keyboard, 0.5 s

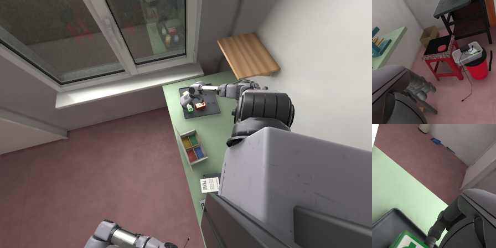R 2 882 481, 3 100 1, -95 4 -32, 38, tips 24 -9 124, 20 47 120, 5 40 64, -11 40 66, -27 37 59. L -319 854 -372, -9 100 -1, -78 -6 62, 96, tips 15 12 123, 26 -105 124, 5 -106 125, -16 -106 122, -40 -102 103. Base. Head -74 69. Camera 924, 0 93 36, 100 0 0

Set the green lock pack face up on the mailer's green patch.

R> r25 w1 x16 thumb 0 2 0
